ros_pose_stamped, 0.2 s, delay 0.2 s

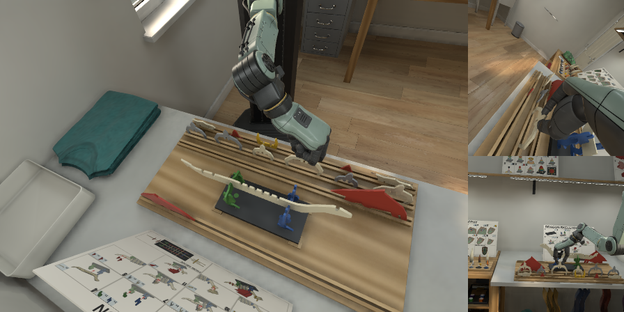R 589 105 110, 9 2 -100, 40 91 5, 3, tips 20 40 149, 21 71 150, 8 52 89, -13 48 80. Base. Camera 936 26 656, -52 -17 -84, -10 99 -14
pose: {position: {x: 0.5894, y: 0.1052, z: 0.1103}, orientation: {x: 0.206, y: 0.977, z: 0.018, w: 0.042}}
gripper: {position: 0.0029}
thumb: {thumb_x: 0.0196, thumb_y: 0.0396, thumb_z: 0.1486}
index: {index_x: 0.0213, index_y: 0.0708, index_z: 0.1504}
middle: {middle_x: 0.0082, middle_y: 0.0525, middle_z: 0.0893}
ring: {ring_x: -0.0133, ring_y: 0.0484, ring_z: 0.0798}
base: {forward: 0.0000, left: 0.0000, turn_left: 0.000}

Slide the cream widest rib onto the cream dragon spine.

pose: {position: {x: 0.5895, y: 0.1051, z: 0.1151}, orientation: {x: 0.206, y: 0.977, z: 0.018, w: 0.041}}
gripper: {position: 0.0003}
thumb: {thumb_x: 0.0205, thumb_y: 0.0490, thumb_z: 0.1462}
index: {index_x: 0.0225, index_y: 0.0618, index_z: 0.1479}
middle: {middle_x: 0.0082, middle_y: 0.0526, middle_z: 0.0840}
ring: {ring_x: -0.0133, ring_y: 0.0485, ring_z: 0.0744}
base: {forward: 0.0002, left: 0.0000, turn_left: 0.000}
